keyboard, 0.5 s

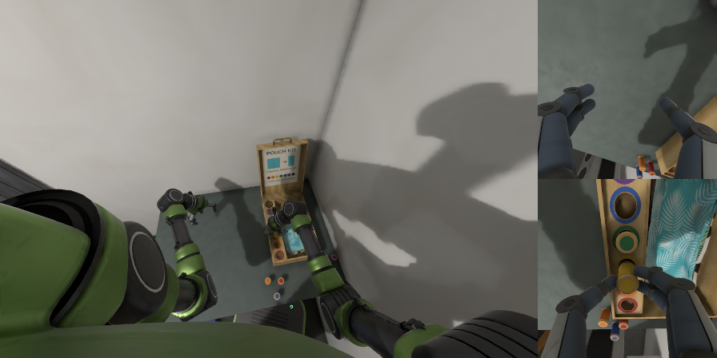R 36 891 305, 0 100 0, 97 0 25, 20, tips 0 -20 145, 12 17 146, -12 17 146. L -315 849 378, 0 100 0, 82 0 57, 89, tips 0 53 146, 12 -53 147, -12 -52 147. Base. Camera 1016, 0 82 58, 100 0 0

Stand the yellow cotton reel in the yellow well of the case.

R> a1 f8 x15
